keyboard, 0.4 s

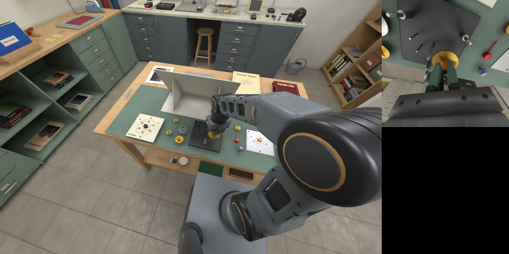R 118 523 332, 1 100 0, 97 0 24, 12. Camera 630, 0 83 56, 100 0 0

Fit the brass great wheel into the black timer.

> a1 f2 x12
